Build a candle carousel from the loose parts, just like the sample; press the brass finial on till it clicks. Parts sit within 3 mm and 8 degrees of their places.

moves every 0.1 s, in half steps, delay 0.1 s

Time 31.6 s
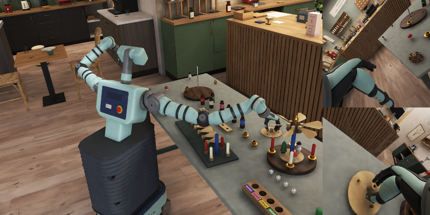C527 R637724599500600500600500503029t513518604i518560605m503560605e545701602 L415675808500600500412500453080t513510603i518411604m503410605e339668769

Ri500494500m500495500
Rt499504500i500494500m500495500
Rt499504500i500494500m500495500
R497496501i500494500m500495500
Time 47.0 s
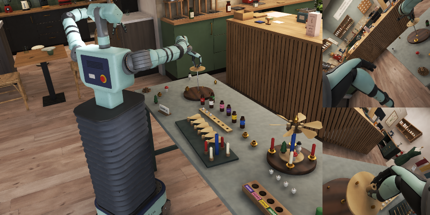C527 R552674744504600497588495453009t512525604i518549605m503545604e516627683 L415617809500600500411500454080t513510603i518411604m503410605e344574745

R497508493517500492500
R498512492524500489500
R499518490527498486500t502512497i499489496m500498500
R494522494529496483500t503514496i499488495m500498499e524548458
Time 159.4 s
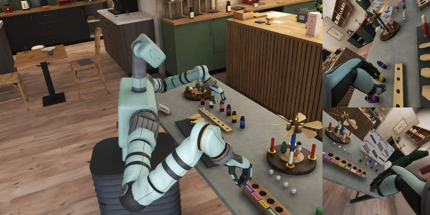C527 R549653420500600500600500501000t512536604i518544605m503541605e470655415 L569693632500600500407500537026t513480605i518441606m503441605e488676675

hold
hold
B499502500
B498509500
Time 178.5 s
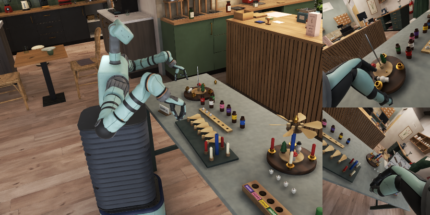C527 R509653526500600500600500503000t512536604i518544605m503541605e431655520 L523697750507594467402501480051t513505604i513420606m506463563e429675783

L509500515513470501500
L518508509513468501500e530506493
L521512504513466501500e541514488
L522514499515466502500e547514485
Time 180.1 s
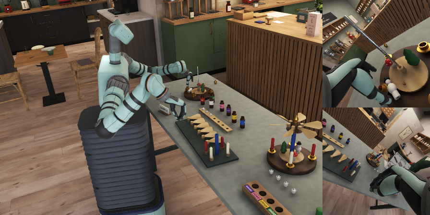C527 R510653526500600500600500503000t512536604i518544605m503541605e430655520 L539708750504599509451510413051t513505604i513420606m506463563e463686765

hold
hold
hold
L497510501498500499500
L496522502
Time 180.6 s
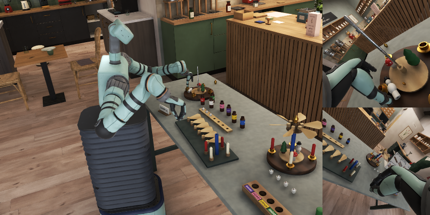C527 R509653526500600500600500503000t512536604i518544605m503541605e430655520 L538709750505599509451510413051t513505604i513420606m506463563e463686765

L496532502
L499538502
L499534502
L498526503
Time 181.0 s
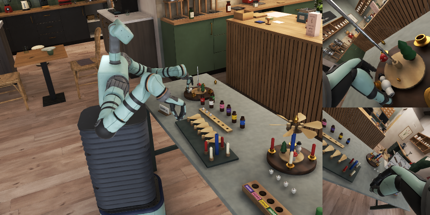C527 R509653526500600500600500503000t512536604i518544605m503541605e430655520 L538717751505599509451510413051t513505604i513420606m506463563e461688765

L500518504
L498512503
L497506501
hold
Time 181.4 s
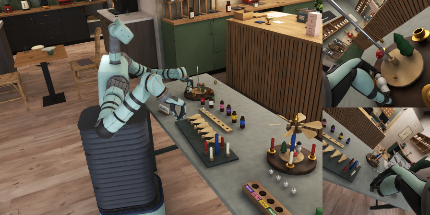C527 R509653526500600500600500503000t512536604i518544605m503541605e430655520 L538721751505599509451510413051t513505604i513420606m506463563e460688765

hold
Lt500495500i500497499
Lt500493500i500500499
Li500499499
Lt500494500i500499499
Lt500499500i500496498
Lt500494501i500498500m500500499
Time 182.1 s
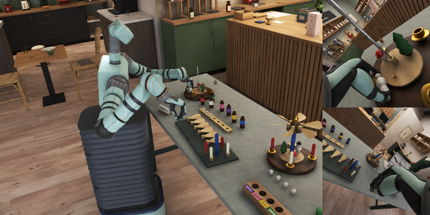C527 R509653526500600500600500503000t512536604i518544605m503541605e430655520 L538721751505599509451510413043t513499604i513422607m506463563e460688765

Lt500490501i500503501m500500497
Lt500486500i500507501
Lm500500497
Lm500500497
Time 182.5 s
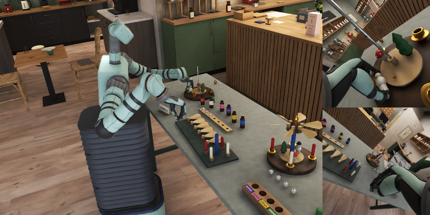C527 R509653526500600500600500503000t512536604i518544605m503541605e430655520 L538721751505599509451510413040t513496605i513422607m506463560e460688765

Lt501488500
Lm500500497
hold
hold
L499492502m500500498
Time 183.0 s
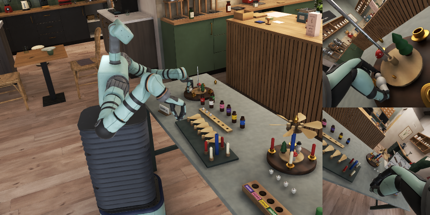C527 R509653526500600500600500503000t512536604i518544605m503541605e430655520 L538721751505599509451510413040t513496605i513423607m506463556e460688765

L499486502
L500478500
L500470500m500500498
L500464500e510490504
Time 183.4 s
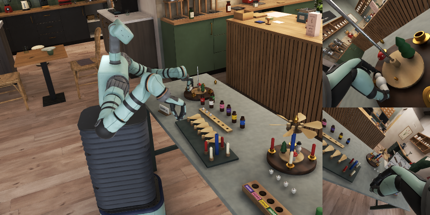C527 R509653526500600500600500503000t512536604i518544605m503541605e430655520 L539716751505599509451510413040t513496605i513423607m506463554e461688765

L499460502
L495452504
L490446508497500501500
L479448515
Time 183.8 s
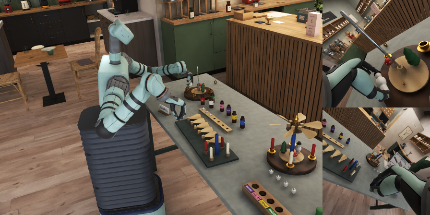C527 R510653526500600500600500503000t512536604i518544605m503541605e430655520 L538705752505600508451509413040t513496605i513423607m506463553e463685766

L469454523497500501500
L459464531496500502500
L453476537
L448492541498500503500
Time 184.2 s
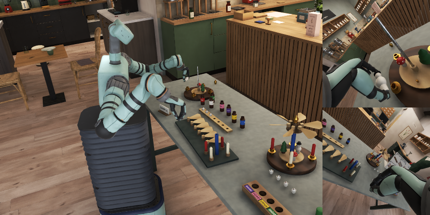C527 R509653526500600500600500503000t512536604i518544605m503541605e430655520 L529699759504600506450507413040t513496605i513423607m506463553e456683771

L445508543
L446524541496500502500
L451538537496500502500
L457554532496498502500
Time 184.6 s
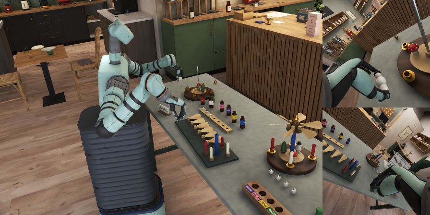C527 R509653526500600500600500503000t512536604i518544605m503541605e430655520 L518704766503600503450504413040t513496605i513422607m506463553e442684777

L464566527496498502500
L476568520496500502500
L485562512
L491544506499500502500
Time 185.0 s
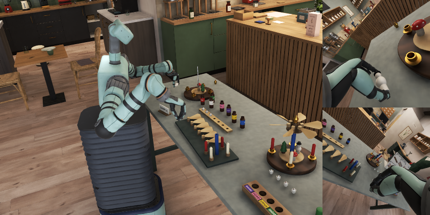C527 R509653526500600500600500503000t512536604i518544605m503541605e431655520 L513720770501600501450501413040t513496605i513422607m506463553e432687777

L494528501
L496514500
hold
hold
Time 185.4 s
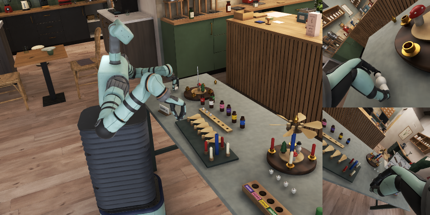C527 R509653526500600500600500503000t512536604i518544605m503541605e431655520 L512723770500600500450500413040t513496605i513422607m506463553e430688776

hold
L500500500
L500506500
L499508502
L497508501
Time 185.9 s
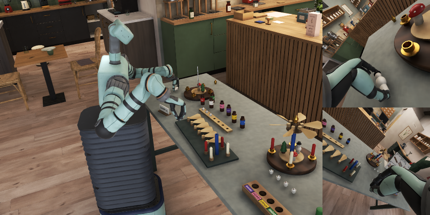C527 R509653526500600500600500503000t512536604i518544605m503541605e431655520 L512725770500600500451500413040t513496605i513422607m506463553e430688776

L497508501
L497508501
L497508501
L499498502
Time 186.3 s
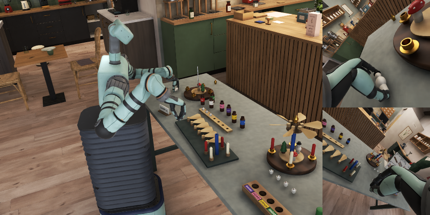C527 R509653526500600500600500503000t512536604i518544605m503541605e431655520 L512726770500600500451501413040t513495605i512422607m506463553e430689775

hold
hold
hold
L497498501
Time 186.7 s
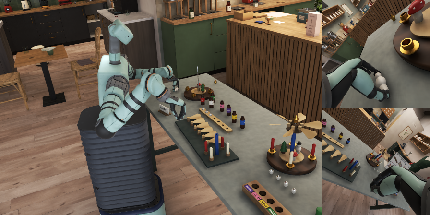C527 R509653526500600500600500503000t512536604i518544605m503541605e431655520 L512726770500600500451500413040t513495605i512422607m506463553e430689776

hold
hold
L500500500
L500504500
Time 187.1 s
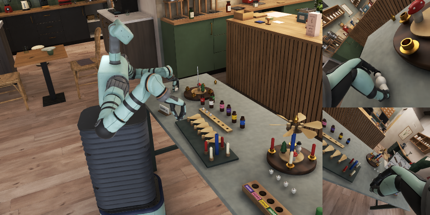C527 R509653526500600500600500503000t512536604i518544605m503541605e431655520 L512726770500600500451500413040t513495605i512422607m506463553e430689775

L497506501
L497506501
L499498502
hold
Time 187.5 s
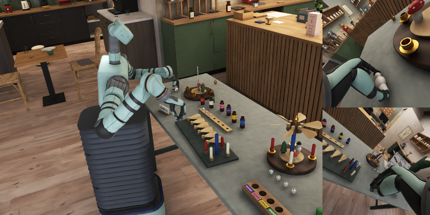C527 R509653526500600500600500503000t512536604i518544605m503541605e431655520 L512726770500600500451500413040t513495605i512422607m506463553e430689775

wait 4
Lt500493500i500504501
Lt500499500i500501500
Lt500501500i500499500
Lt500502500i500499500
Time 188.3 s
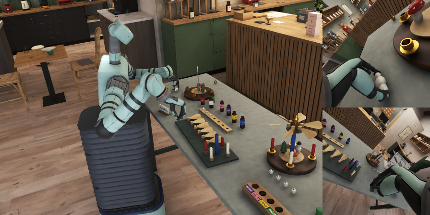C527 R509653526500600500600500503000t512536604i518544605m503541605e431655520 L512726770500600500451500413041t512496605i512421607m506463553e430689775

Lt500502500i500498499
Lt500502500i500498499
Lt500502500
Lt500502500i500497499
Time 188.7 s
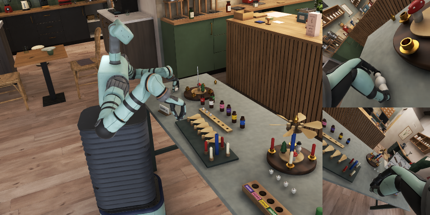C527 R509653526500600500600500503000t512536604i518544605m503541605e431655520 L512726770500600500451500413044t512498605i512421607m506463553e430689775

Li500496499
hold
hold
Lt500505500i500496499m500501504
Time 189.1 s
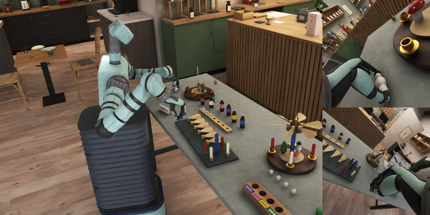C527 R509653526500600500600500503000t512536604i518544605m503541605e431655520 L512726770500600500451500413046t512500605i512419606m506463553e430689775

Li500496499m500500505
Lt500505500m500500505
L497490501m500500505
L497472501m500500505
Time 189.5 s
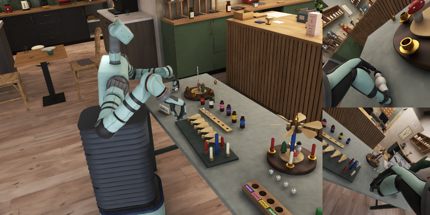C527 R509653526500600500600500503000t512536604i518544605m503541605e431655520 L512725770500600500451500413053t512506605i512416605m506463559e430689776

L497458501
L500454500
L500460500498504499500
L498474503496514495500
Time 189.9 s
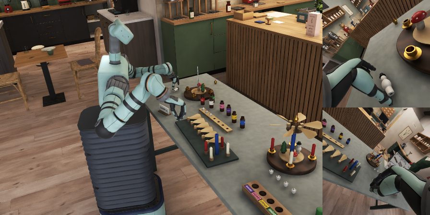C527 R509653526500600500600500503000t512536604i518544605m503541605e431655520 L512717770501600500449500414054t512506605i512416605m506463562e431687777

L497486505494524491500
L499490506492530490500
L499490506490534489500
L500490507490534489500
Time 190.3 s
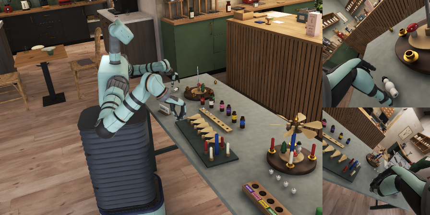C527 R509653526500600500600500503000t512536604i518544605m503541605e431655520 L513715771506600494435500424054t512506605i512416605m506463562e423682780

L502492508489534491500t500496500i500503500
L502494508489534491500t500490500i500509500
L502494508489532491500t500489500i500511500
L502494508488532493500t500490500i500510500
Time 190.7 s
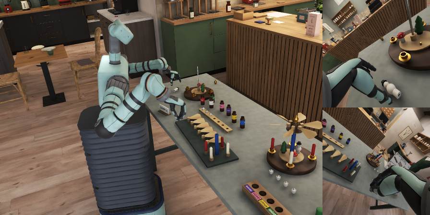C527 R509653526500600500600500503000t512536604i518544605m503541605e431655520 L514713772511598483416500446041t512498605i512424606m506463562e416679781

L502494508487534494500t500490500i500510500
L504494509487534494500t500489500i500511500
L504494512487534494500t500491500i500510500
L503496511486534496500t500492500i500505500
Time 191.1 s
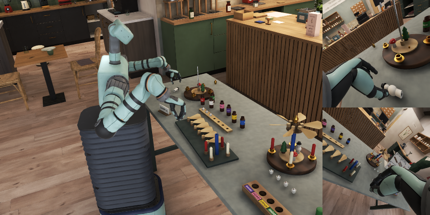C527 R509653526500600500600500503000t512536604i518544605m503541605e431655520 L514713774509596472406500467026t512488605i512435606m506463562e415677782

L504496509486532496500t501501499i501503499
L505496510488532497500t501496499i501509499m500500499
L505498510487534499500t500498500i500502500m499500500
L505498508486534500500t500497500i500502500
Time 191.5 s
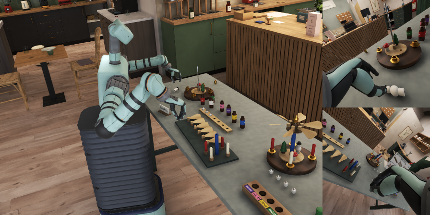C527 R509653526500600500600500503000t512536604i518544605m503541605e431655520 L516712776503592461400500491018t513484604i513442605m506463562e420677783

L505498508487534501500i500497500
L506498509487534501500t500499500
L506498509487534501500
L505500508486532503500
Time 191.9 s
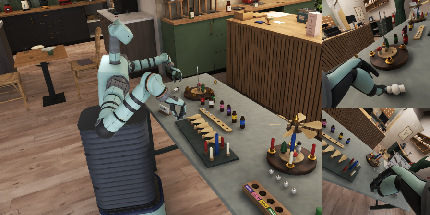C527 R509653526500600500600500503000t512536604i518544605m503541605e431655520 L517712778491587452402500518017t513482604i513440605m505463562e431677782

L505502508488532504500
L506504506488534504500
L504504505490532505500
L501502503492524505500
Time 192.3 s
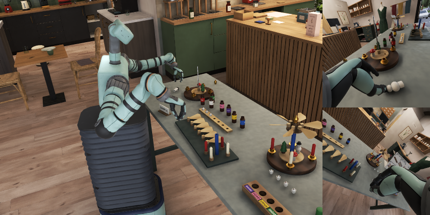C527 R509653526500600500600500503000t512536604i518544605m503541605e431655520 L518714779474581448411500545017t513481604i513440605m505463562e446676780

L500500500495516504500
L498498499499508502500
hold
L497498501500500500500
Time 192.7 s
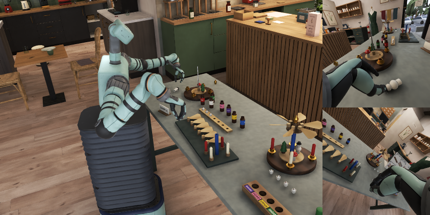C527 R509653526500600500600500503000t512536604i518544605m503541605e430655520 L518714779469579448414500551017t513481604i513440605m505463562e451675779

hold
hold
L495510492
L491522485
